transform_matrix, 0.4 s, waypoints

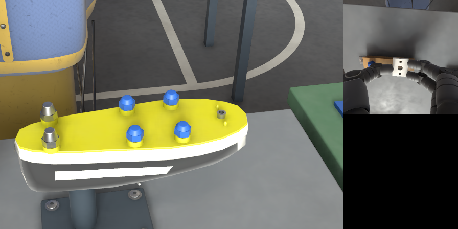R 506 -29 36, 0 0 -100, -5 100 0, 30, tips 0 -28 159, 15 24 161, -15 24 161. Camera 1050 174 568, -77 16 -61, 17 99 4
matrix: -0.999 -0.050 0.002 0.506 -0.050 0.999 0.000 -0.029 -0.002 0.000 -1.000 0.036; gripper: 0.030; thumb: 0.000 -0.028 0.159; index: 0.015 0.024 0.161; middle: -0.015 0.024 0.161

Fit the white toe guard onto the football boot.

matrix: -0.999 -0.050 0.001 0.505 -0.050 0.999 0.000 -0.029 -0.001 0.000 -1.000 0.049; gripper: 0.015; thumb: 0.000 -0.021 0.156; index: 0.015 0.018 0.158; middle: -0.015 0.018 0.158
